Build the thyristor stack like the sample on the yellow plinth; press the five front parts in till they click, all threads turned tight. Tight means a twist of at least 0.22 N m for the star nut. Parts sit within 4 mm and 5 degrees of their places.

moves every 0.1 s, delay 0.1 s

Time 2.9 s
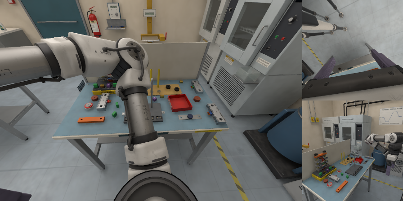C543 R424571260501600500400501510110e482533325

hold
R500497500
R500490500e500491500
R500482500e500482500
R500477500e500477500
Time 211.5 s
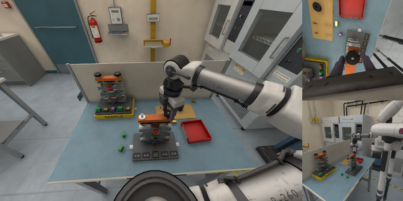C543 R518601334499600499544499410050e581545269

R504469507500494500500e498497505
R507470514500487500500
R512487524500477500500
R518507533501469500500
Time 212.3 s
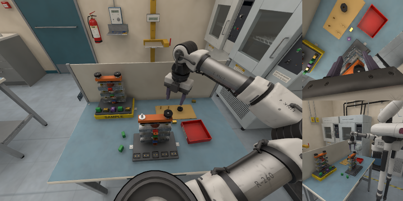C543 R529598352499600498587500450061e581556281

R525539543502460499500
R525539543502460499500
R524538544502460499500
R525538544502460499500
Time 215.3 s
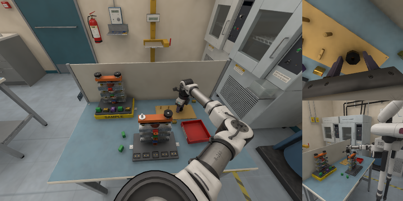C543 R553660392500600500566500575061e571590303

hold
hold
hold
hold
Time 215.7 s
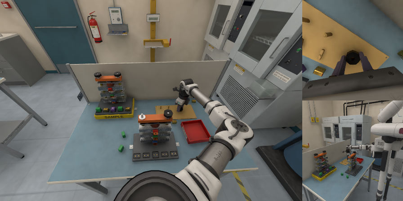C543 R553660392500600500566500575037e571590303

hold
R500498500
R500489500
R499475499500499500500
R496458496500496500500e505483495
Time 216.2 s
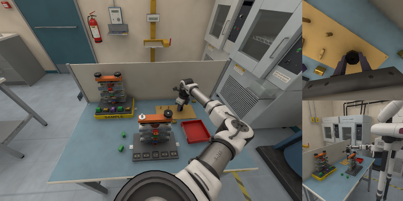C544 R553658392500600500566500575036e571590303

R491447491500493500500
R484443484500487499500
R476445477499480499500
R469453469499473500500
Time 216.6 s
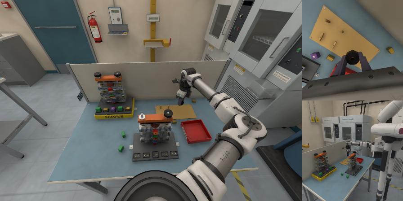C543 R549637388500600501558499582036e574580300

R463460464499468500500
R459467460499465499500
R457471459499463499500
R456473458498462500500
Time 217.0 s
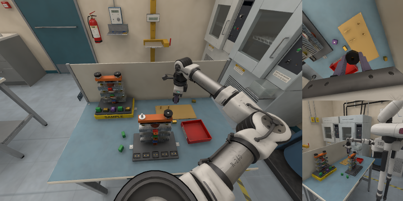C543 R534619374501600501517499599036e577571295

R456473458498462500500e500478494
R456473458499462500500e498474495
R456472457499462500500e496479499
R456472458499462500500e492474501
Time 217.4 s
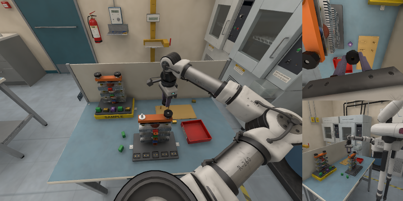C543 R516607357501600501462499593036e578562292

R457473459499463500500e489475505
R461476463498467500500e490484509
R467481470499472500500
R478493480499481501500
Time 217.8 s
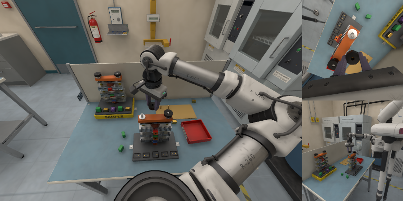C543 R499595340501600501421500561036e574553293

R488503489499490501500
R495505496
R499502500500499500500
hold
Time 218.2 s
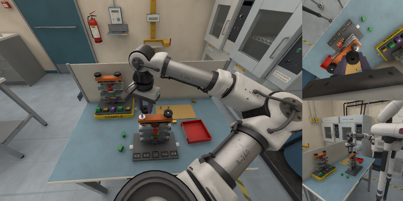C543 R492594334500600500411500545036e572553296

hold
R500500500
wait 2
R492501497499500501500
R486503494498500501500
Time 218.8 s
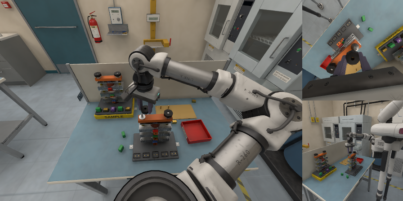C543 R492594334500600500411500545036e572553296

R489505496
R496506498
R500506500
R500506500
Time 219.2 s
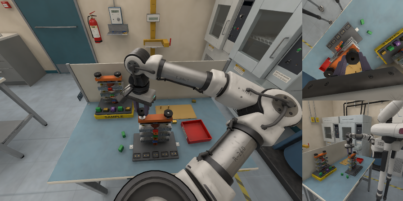C543 R488596333500600499411500545036e571553299

R500504500
hold
hold
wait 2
R500502500
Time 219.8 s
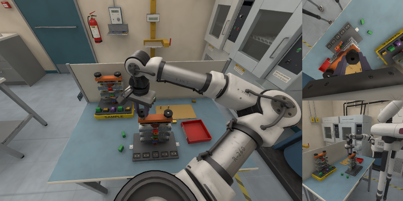C543 R488597333499600499411500545036e571554299

R500505500
R500506500
R500506500
R501504500500502500500
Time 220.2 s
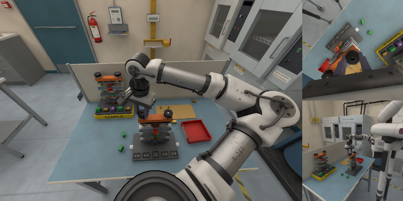C543 R488599333499600498411500545036e571555299

R501503500500508500500
R501503500500528500500
R501503500500548499500
R501503500499558499500e498479490
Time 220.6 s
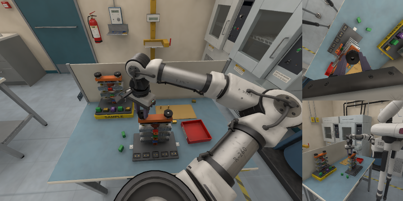C543 R488599333499600499426500567036e571553298

R501503500499557500500e498490495
R501503500499544499500
R501503500499529499500e500495498
R501503500499522500500e501507503
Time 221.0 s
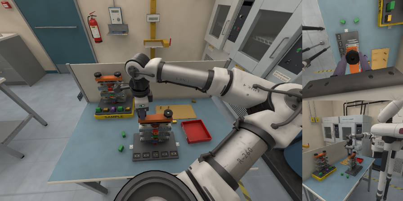C543 R488599333499600499488500599036e570547295

R501503500499520500500e501508504
R501503500499520500500
R501503500499523500500e499498499
R501503500498537500500e500502501
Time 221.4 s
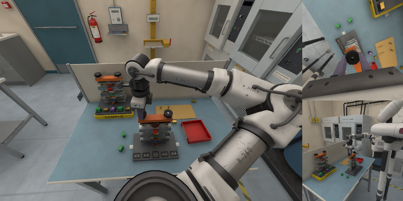C543 R488599333499600500518500598036e571547295

R501503500498551500500e500503502
R501503500498558500500e500498499
R501503500498560500500e500501500
R501503500498560500500e501504502
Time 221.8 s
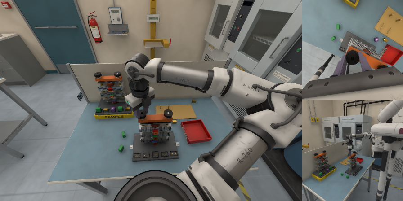C543 R488599333500600500579500562036e570546295

R501503500498560501500e501502500
R501503500498560501500e501503500
R501502500498560501500e501503500
R501502500498560501500e501503501
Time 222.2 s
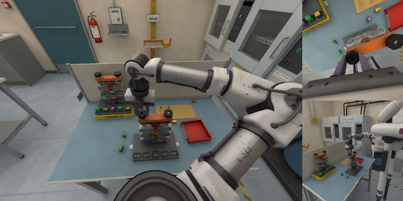C543 R489599333500600500598500479036e570546295

R500502500499560501500e501503501
R500502500499560501500e501499498
R500502500499559501500e502503499
R501502500499551501500e501501498
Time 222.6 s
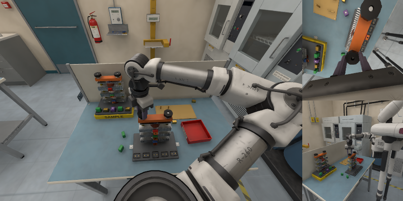C543 R488600333500600499547499412036e570546295

R500502500499539501500
R500502500499523501500
hold
hold
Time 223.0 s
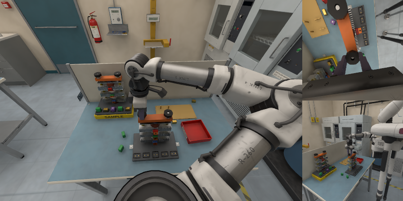C543 R488599333500600499502499400036e570543294

hold
R500500500500500500500
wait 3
R500501500500498500514
R500502500500492501500
R500502500500474501500
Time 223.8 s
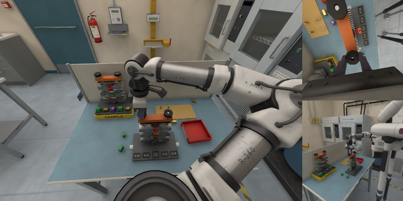C543 R488599333500600499503499400036e570543293

R500502500500455500500
R500502500500446501500e504530513
R500500500500444501500
R500500500501444500500
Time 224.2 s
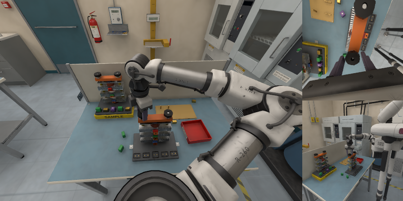C543 R488600333499600499555499416050e571551297

R500500500501444500500e499509505
R500500500500444500500e500497499
R500499500500444500500e501498499
R500500500501444500500e500500500
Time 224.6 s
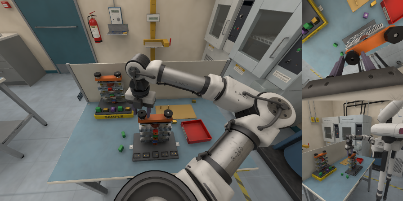C543 R488600333499600498599500484050e571557300

R500501500501444500500e500503501
R500500500500445500500e500497499
R500500500500445501500e500503501
R500500500500444501500e501500499
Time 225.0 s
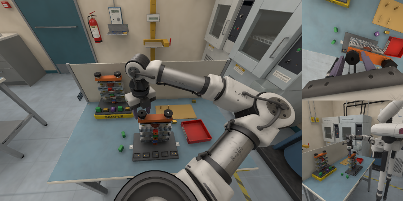C543 R488600333500600499579501561050e571557300

R500500500500444500500e501501500
R500500500501444500500e500498499
R500500500501444500500e500503501
R500500500500444500500e500501501
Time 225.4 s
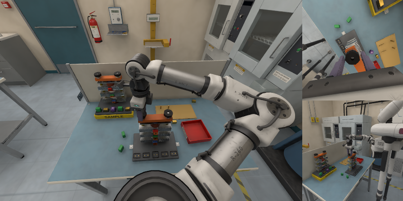C543 R488600333499600499509501600050e571557300

R500500500500444500500e500497499
R500500500500444500500e500499500
R500500500500444501500e500501500
R500500500500444501500e501503500
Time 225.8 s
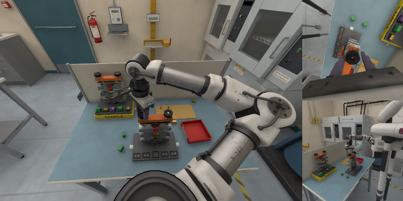C543 R489600333500600499433501574050e571557300

R500500500501445500500e501497498
R500500500501445500500e500502501
R500500500500444500500e500499500
R500500500500444500500e500504502
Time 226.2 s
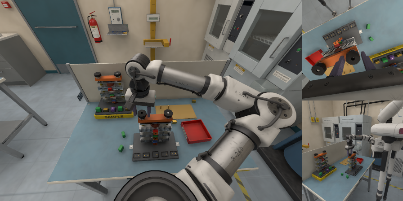C543 R489600333500600499400500502050e571557300

R500500500501446500500
R500500500501453500500
R500500500500463500500
R500500500500479500500
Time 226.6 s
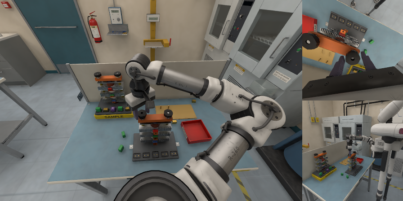C543 R489600333499600499427499431050e571563302

hold
hold
hold
R500500500500503500483
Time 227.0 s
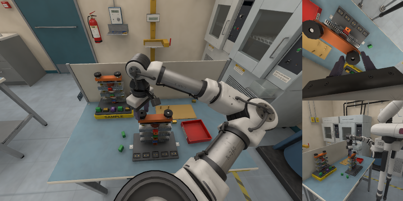C543 R489600333499600499441499419050e571565303

R500500500500508500500
R500500500499526500500
R500500500499545500500e502477490
R500501500500554500500
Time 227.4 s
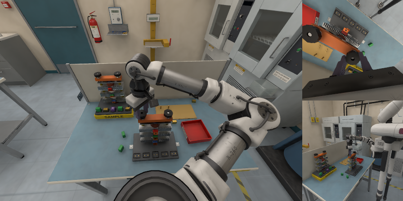C543 R488600333499600498428498430038e571563303

R500501500500556500500
R500501500499556500500
R501501500499554500500
R501501500499541499500
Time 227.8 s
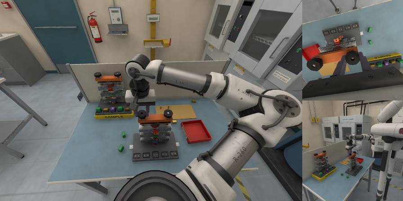C543 R488600333499600499400499504037e571552297

R501501500499527499500
R501501500500520500500e499497498
R501501500500518500500e501505501
R501501500500518500500
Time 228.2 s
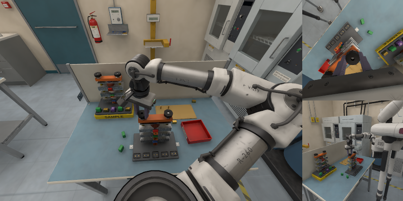C543 R488600333499600499413500549037e571547295

R501501500500521499500
R501501500499534499500e500501501
R501501500499547500500e500504502
R501501500499554500500e500502501
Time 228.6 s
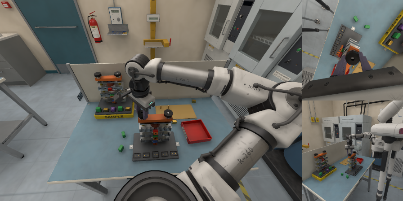C543 R488600333499600499436500577037e570546295

R501501500499553499500e500500501
R500501500499541499500e500505504
R500501500500527500500
R500501500500520500500
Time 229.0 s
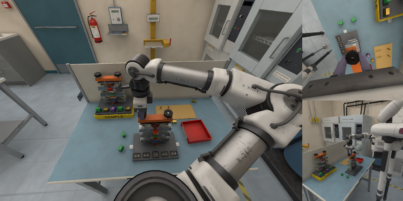C543 R488600333500600499503501600037e570547295

R500501500500518500500e499495497
R500501500500518500500e501503501
R500501500499521500500e501508504
R500501500499534500500e500502501
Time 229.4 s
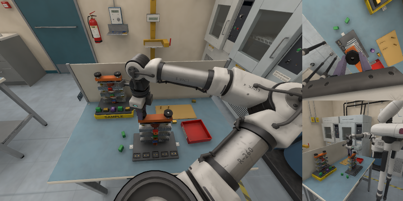C543 R488600333499600499531501595037e570546295

R500501500499547500500e500500500
R500501500499554500500e501502501
R500501500499556500500e500500500
R500501500499556500500e500502501
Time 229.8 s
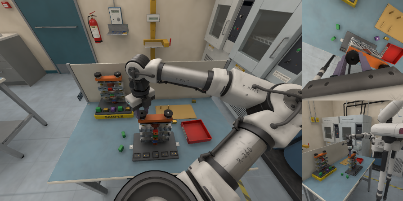C543 R488600333499600499581501559037e571547295

R500501500499556500500e500500500
R501501500499556500500e500501500
R501501500499556499500e500502501
R501501500499556499500e500500500
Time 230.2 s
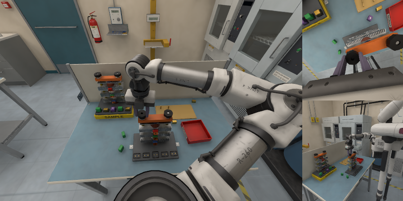C543 R488600333499600499598501481037e571547295

R501501500499556499500e500501501
R501501500499556499500e498495499
R501501500499553499500e500499500
R501501500499537499500e500502502
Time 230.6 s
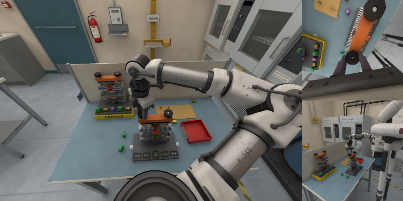C543 R488600333499600499553500415037e571546295

R501501500499521500500
R501501500499513500500
R501501500499511499500
R501501500499511499500
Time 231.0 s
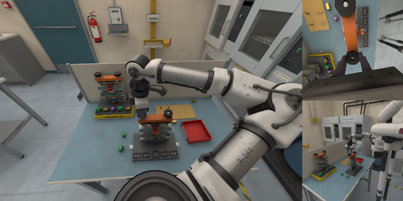C543 R488600333499600499515499401037e570546294

R501501500499510500500
R501501500499506500500
hold
hold
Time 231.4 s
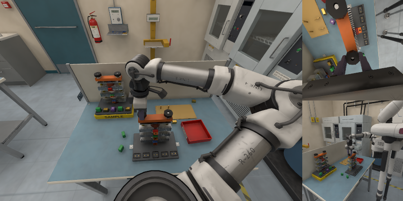C543 R488600333499600499502499400037e570544293

R501501500500498500514
R501501500500492500500
R501500500500473500500e502516508
R501500500500454500500
